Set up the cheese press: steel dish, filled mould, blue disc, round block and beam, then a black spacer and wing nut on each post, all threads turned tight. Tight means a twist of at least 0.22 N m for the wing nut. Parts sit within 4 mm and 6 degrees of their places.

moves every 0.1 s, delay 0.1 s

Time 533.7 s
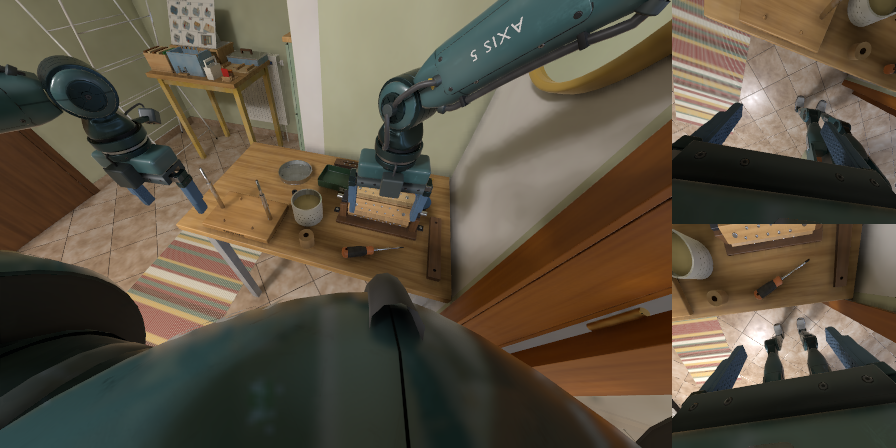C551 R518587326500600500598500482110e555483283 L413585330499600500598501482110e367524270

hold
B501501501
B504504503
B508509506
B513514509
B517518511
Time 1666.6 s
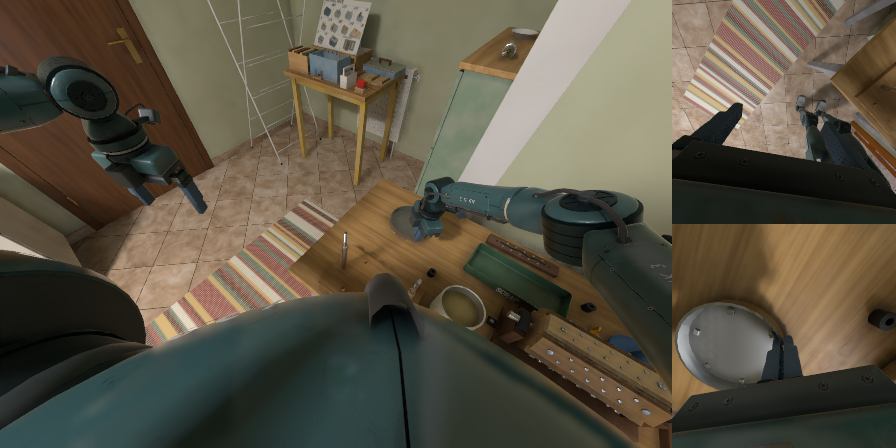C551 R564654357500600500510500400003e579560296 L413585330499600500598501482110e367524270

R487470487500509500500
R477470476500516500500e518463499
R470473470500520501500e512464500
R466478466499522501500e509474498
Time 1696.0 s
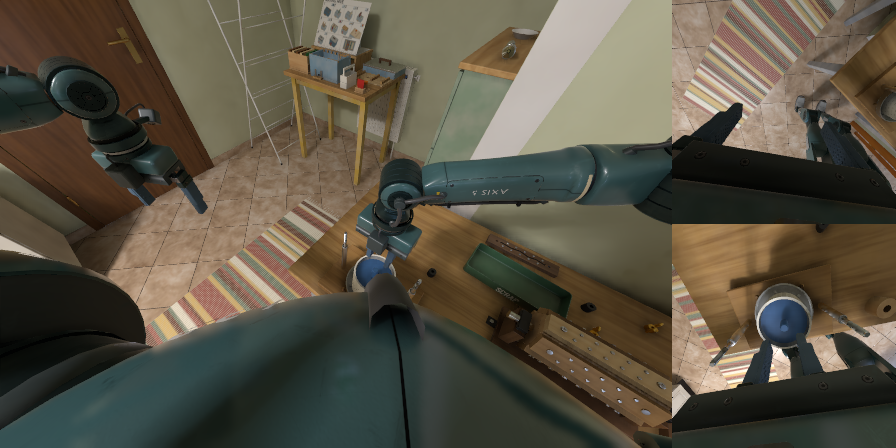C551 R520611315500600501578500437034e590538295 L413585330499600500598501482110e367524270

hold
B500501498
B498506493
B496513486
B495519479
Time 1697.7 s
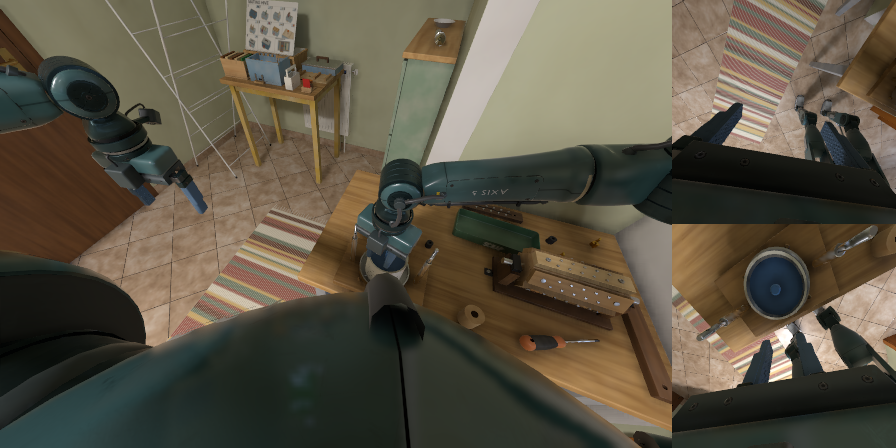C551 R520612315500600501578500437034e590538296 L413585330499600500598501482110e368524270

hold
hold
hold
hold
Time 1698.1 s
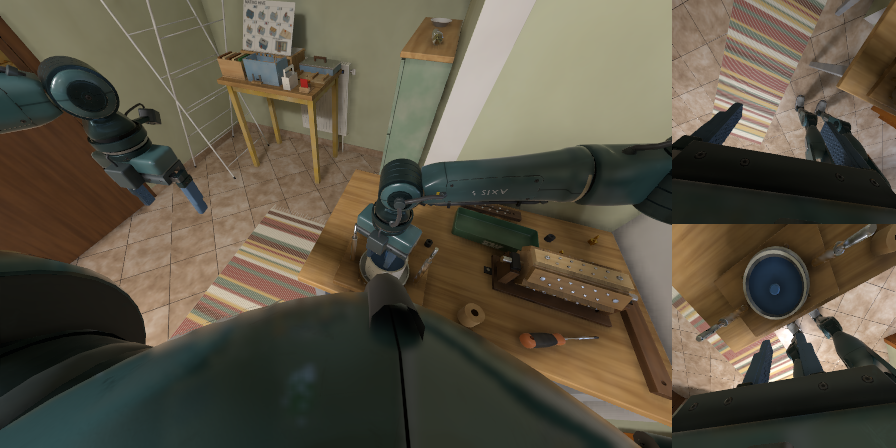C551 R520612315500600501578500437034e589538295 L413585330499600500598501482110e367524270

hold
R511502496500500500503
R525505492500499500509
R537507489
R544509486500499500505
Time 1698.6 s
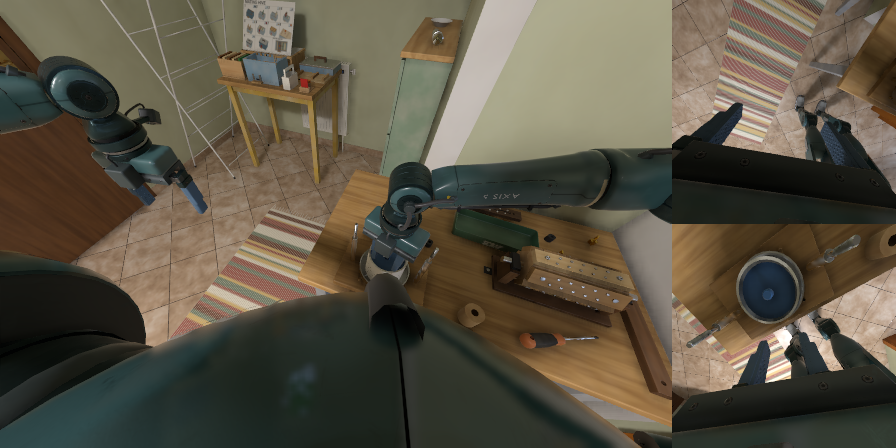C551 R526612313500600501578500437043e594538293 L413585330499600500598501482110e367524270

R548509485
R549509485499499500506
R549510485
R549510485500499500505
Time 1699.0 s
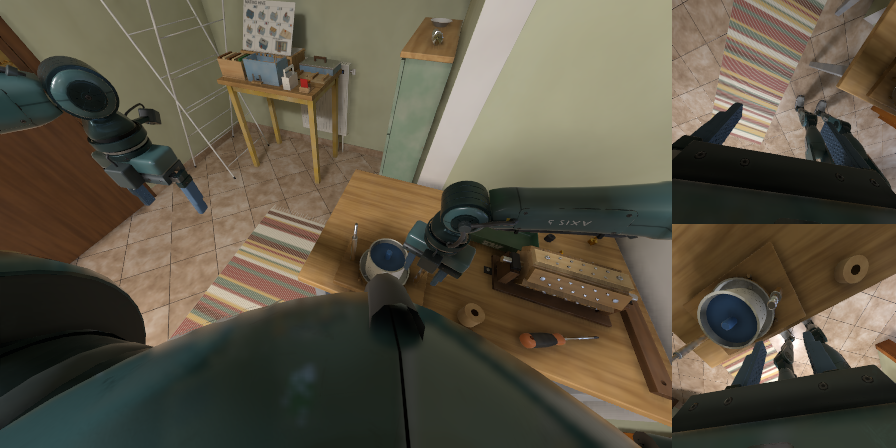C551 R546616307500600501579500439054e611539278 L413585330499600500598501482110e367525270

R549509485e527499457
R548510485500499500505e523497457
R547514486500499500500
R543519487500499500500
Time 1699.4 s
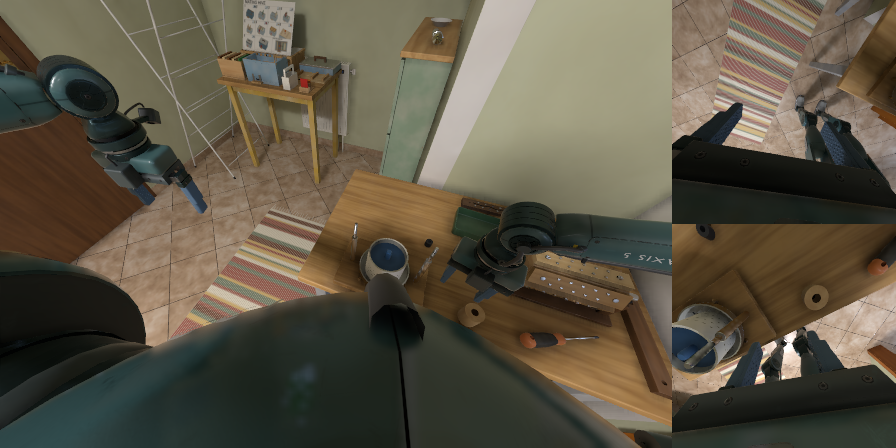C551 R568621301500600501580501440064e624538259 L413585330499600500598501482110e367524270

R532529490
R520536494
R509534498
R502525500500500500503
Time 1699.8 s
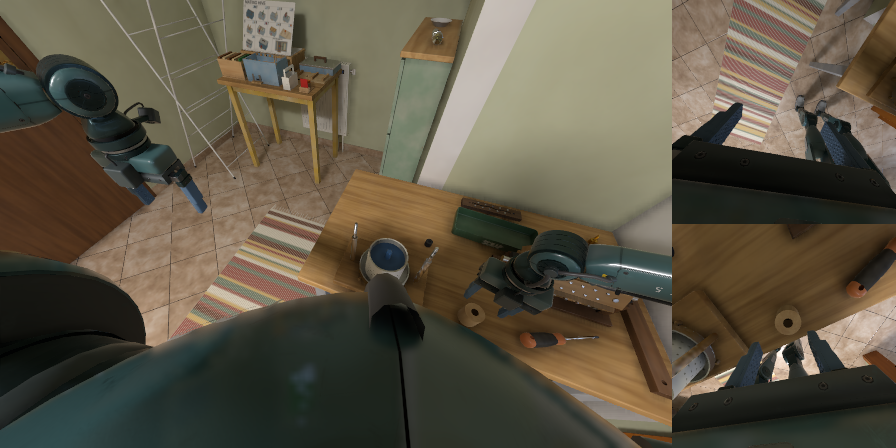C551 R582633296500600500580500440064e627542249 L413584330499600500598501482110e367524270

R500513500
hold
R500500500
hold
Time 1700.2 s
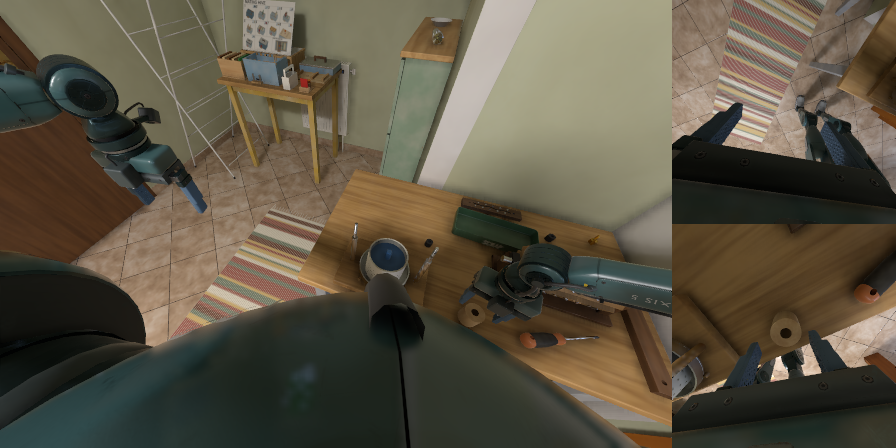C551 R583640296500600500580500441067e627545251 L413584330499600500598501482110e367524270

hold
R502507500
R504515500
R503520500
R501521500e495506511
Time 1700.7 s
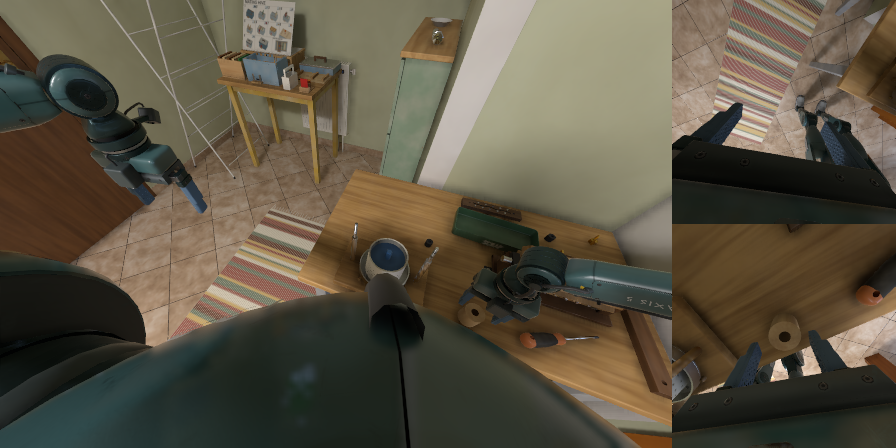C551 R584643296500600500580500440067e626546251 L413585330499600500598501482110e367524270

R500519500
R500515500
R500509500
hold
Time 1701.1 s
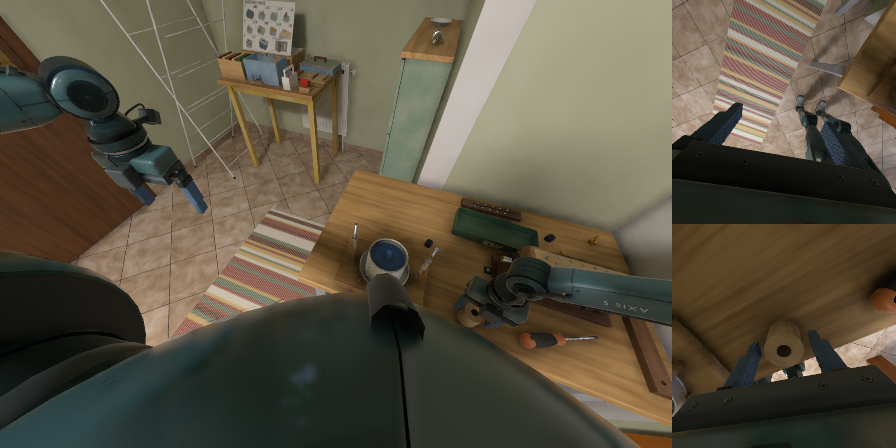C551 R584652296500600500580500440067e624549255 L413585330499600500598501482110e367524270

hold
R500499500501500500495
hold
R500500500
